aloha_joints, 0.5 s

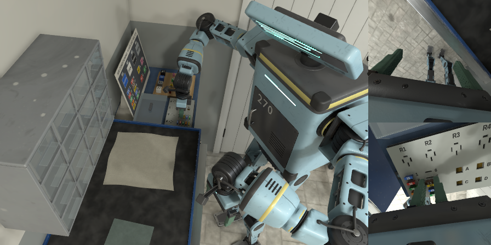R joints 63 82 -91 123 66 -64 77, 270 -395 50, 0 1 -100, -50 -86 0, 18. L joints 94 46 -84 110 90 -94 64, 415 207 251, 0 0 -100, 0 -100 0, 110. Torso joints 519. Base. Camera 727 544 1098, -31 -61 -73, -91 41 5
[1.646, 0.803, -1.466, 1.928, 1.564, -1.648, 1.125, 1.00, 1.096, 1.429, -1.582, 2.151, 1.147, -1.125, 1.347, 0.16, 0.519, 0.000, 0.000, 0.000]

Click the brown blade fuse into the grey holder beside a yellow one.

[1.646, 0.803, -1.466, 1.928, 1.564, -1.648, 1.124, 1.00, 1.087, 1.423, -1.587, 2.140, 1.139, -1.113, 1.346, 0.00, 0.519, 0.000, 0.000, 0.000]
